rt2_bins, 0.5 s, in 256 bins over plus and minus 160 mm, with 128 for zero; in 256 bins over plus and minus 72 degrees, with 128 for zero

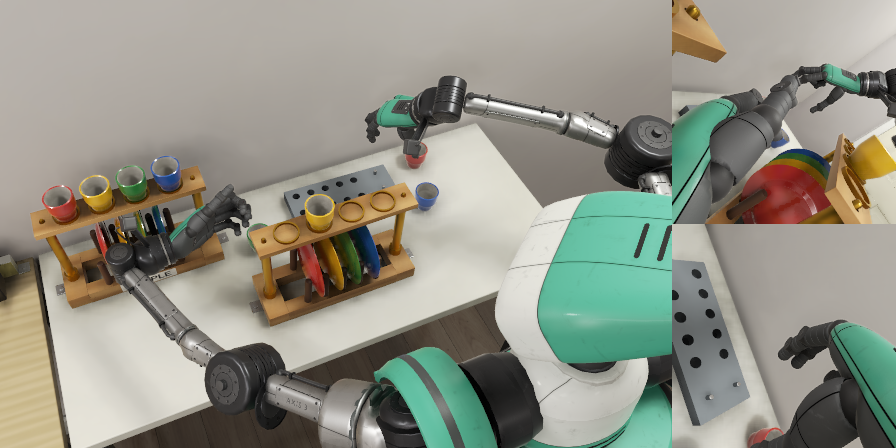R 631 -42 1015, 13 -19 -97, 82 57 0, 79, tips 15 0 125, 24 94 126, 6 94 125, -10 41 66, -21 39 59. L 536 302 1016, -55 -84 0, -84 55 -1, 0, tips 64 -95 80, 23 -80 105, 5 -84 111, -13 -78 106, -32 -69 91. Base. Camera -158 435 1946, 55 -25 -80, -39 -92 2

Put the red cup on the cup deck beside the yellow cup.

0 170 66 78 119 122 141 44 128 128 128 128 128 128 128 128 128 128 128 128 128 128 128 128 128 128 128 128 128 255 128 128 128 128 128 128 128 128 128 128 128 128 128 128 128 128 128 128
